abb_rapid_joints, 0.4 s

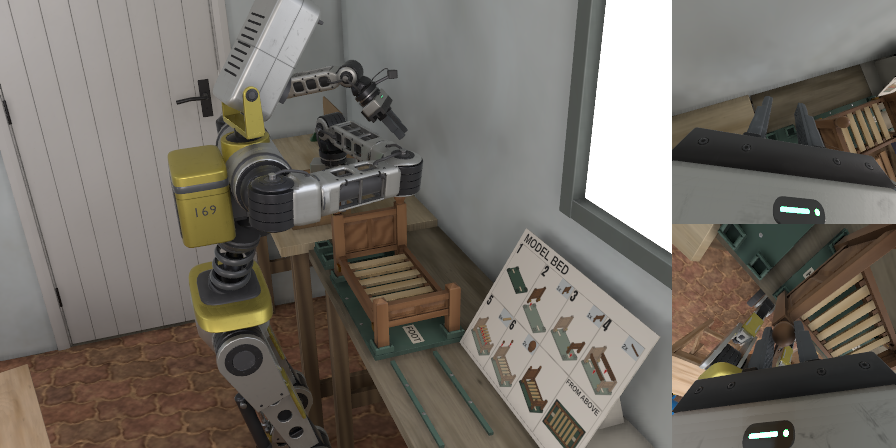R joints 86 -12 -86 96 -93 95 45, 265 142 204, 0 1 -100, 89 -46 -1, 28. L joints 92 76 -79 110 -88 62 6, 500 294 316, 56 -32 -76, -50 -87 0, 33. Torso joints 450. Base. Camera -134 -1393 933, 22 87 -44, 96 -28 -6
T_ROB_R: MoveAbsJ [86.0,-12.5,-85.7,95.8,-93.3,95.1,45.3], vmax, fine, tool0;
T_ROB_R: g_MoveTo 28.3;
T_ROB_L: MoveAbsJ [92.3,75.7,-78.8,109.9,-88.3,62.4,5.7], vmax, fine, tool0;
T_ROB_L: g_MoveTo 32.7;
Set_torso [450.4];
Set_base [0.0,0.0,0.0];

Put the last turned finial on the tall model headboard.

T_ROB_R: MoveAbsJ [85.4,-12.6,-85.4,95.6,-93.6,95.7,97.4], vmax, fine, tool0;
T_ROB_R: g_MoveTo 0.0;
Set_base [-0.2,0.0,0.0];
